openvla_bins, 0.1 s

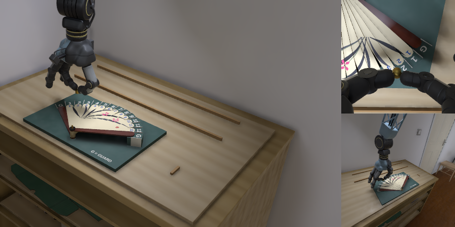R -293 -74 1230, -11 83 54, -82 -38 42, 7, tips 0 -18 158, 30 95 176, 0 13 160, -30 96 176. Camera 1472, 7 -85 -52

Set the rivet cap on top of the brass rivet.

130 137 113 128 128 127 0 128 128 128 128 128 128 128 128 128 128 128 128
